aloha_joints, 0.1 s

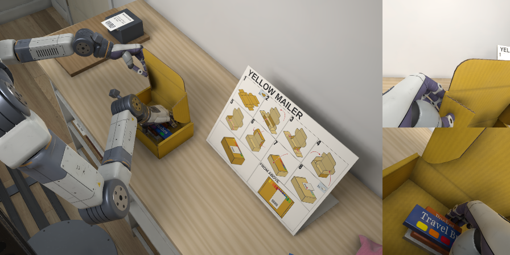R joints 18 18 -54 93 -5 -65 54, 491 -45 877, 2 -1 -100, 100 8 2, 86, tips 15 -4 125, 20 98 126, 4 97 126, -12 98 121, -27 95 107. L joints 9 29 -29 104 37 -30 47, 542 71 1028, 18 -75 -63, -98 -9 -17, 8, tips 14 -37 123, 21 -60 124, 4 -60 124, -12 -58 121, -28 -60 109. Torso joints 900. Base. Camera 72 -798 1907, 38 51 -77, 80 -60 0
[0.148, 0.503, -0.512, 1.816, 0.645, -0.528, 0.829, 0.09, 0.014, -0.037, 0.123, 0.021, -0.060, 0.124, 0.004, -0.060, 0.124, -0.012, -0.058, 0.121, -0.028, -0.060, 0.109, 0.312, 0.313, -0.944, 1.620, -0.089, -1.130, 0.939, 0.89, 0.015, -0.004, 0.125, 0.020, 0.098, 0.126, 0.004, 0.097, 0.126, -0.012, 0.098, 0.121, -0.027, 0.095, 0.107, 0.900, 0.000, 0.000, 0.000]

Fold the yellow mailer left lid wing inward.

[0.156, 0.501, -0.514, 1.811, 0.649, -0.529, 0.828, 0.00, 0.015, -0.049, 0.119, 0.021, -0.051, 0.121, 0.004, -0.054, 0.123, -0.012, -0.055, 0.120, -0.028, -0.059, 0.109, 0.313, 0.311, -0.945, 1.589, -0.065, -1.116, 0.930, 0.94, 0.015, -0.004, 0.124, 0.021, 0.098, 0.126, 0.005, 0.103, 0.127, -0.012, 0.098, 0.122, -0.027, 0.098, 0.105, 0.899, 0.000, 0.000, 0.000]
